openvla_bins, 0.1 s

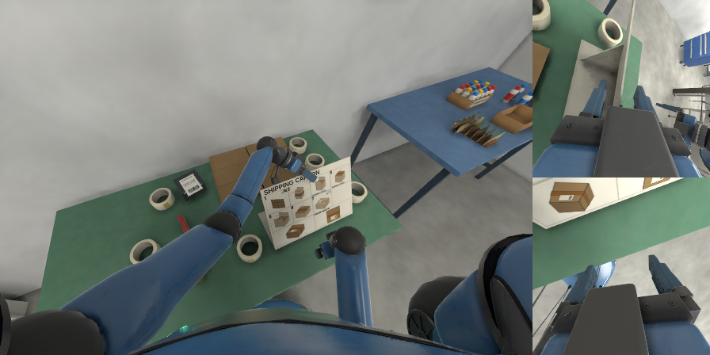R 234 261 715, 9 43 90, 95 -31 6, 94. L 172 -7 798, 76 44 48, 36 32 -88, 50. Base. Camera 881, 0 -61 -79

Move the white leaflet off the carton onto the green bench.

128 128 128 128 128 128 255 129 129 129 128 128 128 136 128 128 128
